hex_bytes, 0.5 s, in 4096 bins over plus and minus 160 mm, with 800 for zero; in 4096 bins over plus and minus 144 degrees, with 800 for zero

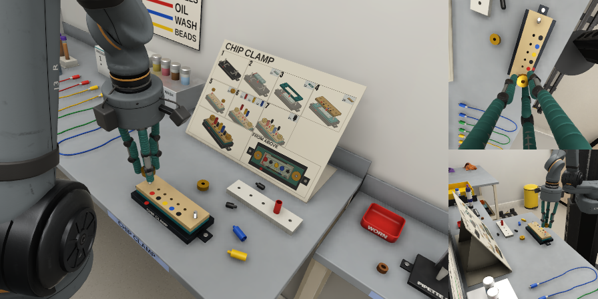R -121 409 492, 6 99 10, 37 7 -92, 27. Base. Camera 502, 6 57 82, 100 -10 0

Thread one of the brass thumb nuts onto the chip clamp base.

8487338D17D87AF717D65800800800
